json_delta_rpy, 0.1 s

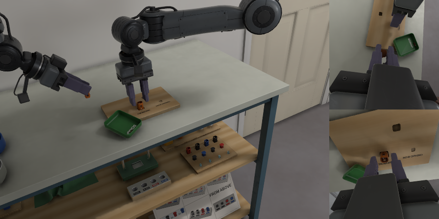R 314 -1 47, 0 0 -100, -49 -87 0, 32. L 410 110 120, -35 -63 -69, -88 48 0, 14. Base. Camera -183 527 478, 51 -66 -55, -83 -56 -9

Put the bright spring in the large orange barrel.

{"right": {"grip": 0.36}, "left": {"grip": 0.00}}
